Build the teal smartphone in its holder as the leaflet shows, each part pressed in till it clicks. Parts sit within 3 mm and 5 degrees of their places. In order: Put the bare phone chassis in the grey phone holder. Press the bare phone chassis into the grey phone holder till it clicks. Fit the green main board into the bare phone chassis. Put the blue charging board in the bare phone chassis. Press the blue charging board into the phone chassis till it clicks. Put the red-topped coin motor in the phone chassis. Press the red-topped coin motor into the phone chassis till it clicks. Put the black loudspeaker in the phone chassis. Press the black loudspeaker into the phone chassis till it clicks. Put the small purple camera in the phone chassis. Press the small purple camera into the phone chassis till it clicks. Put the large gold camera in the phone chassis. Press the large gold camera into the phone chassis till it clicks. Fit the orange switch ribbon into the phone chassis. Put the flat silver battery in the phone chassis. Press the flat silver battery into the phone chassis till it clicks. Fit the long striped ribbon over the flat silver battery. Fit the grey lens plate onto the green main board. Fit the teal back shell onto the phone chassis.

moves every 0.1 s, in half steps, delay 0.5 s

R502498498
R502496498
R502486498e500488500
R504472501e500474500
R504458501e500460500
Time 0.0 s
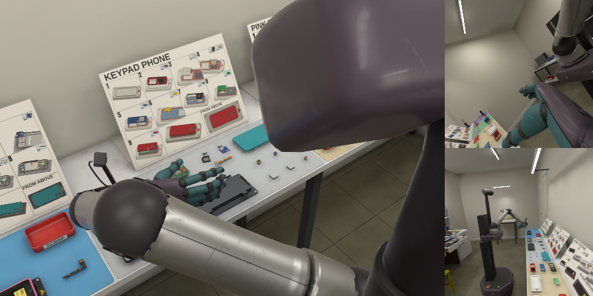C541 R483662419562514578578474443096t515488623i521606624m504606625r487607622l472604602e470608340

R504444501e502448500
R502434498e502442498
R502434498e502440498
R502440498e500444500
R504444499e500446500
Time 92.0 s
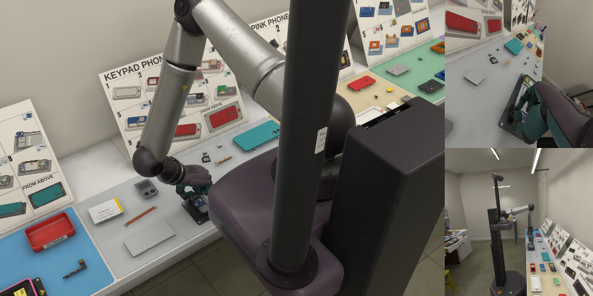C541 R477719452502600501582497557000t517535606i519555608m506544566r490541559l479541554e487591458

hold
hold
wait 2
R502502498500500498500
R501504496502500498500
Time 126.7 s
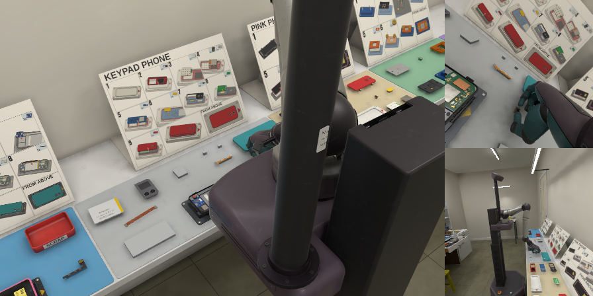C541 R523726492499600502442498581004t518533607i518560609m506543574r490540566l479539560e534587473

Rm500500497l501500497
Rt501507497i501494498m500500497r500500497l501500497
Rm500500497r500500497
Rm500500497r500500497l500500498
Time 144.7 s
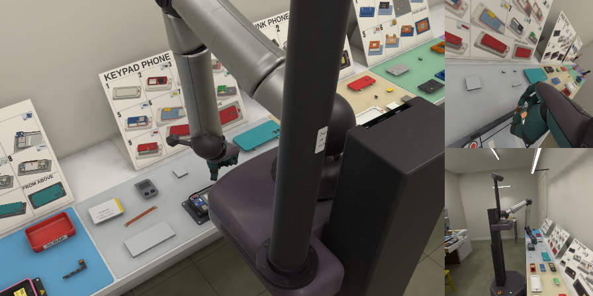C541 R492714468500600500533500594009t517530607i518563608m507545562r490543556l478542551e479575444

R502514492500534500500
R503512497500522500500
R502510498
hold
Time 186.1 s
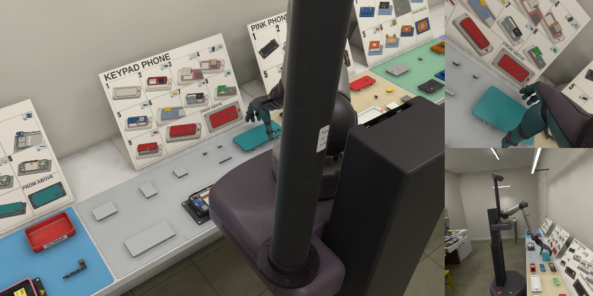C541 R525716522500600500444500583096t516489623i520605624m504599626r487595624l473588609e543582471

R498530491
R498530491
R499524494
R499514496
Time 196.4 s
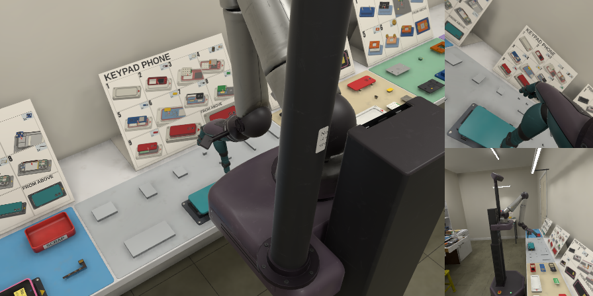C541 R490689460493599510443488581096t515488623i521606624m504606626r488607622l472605602e505556449

done
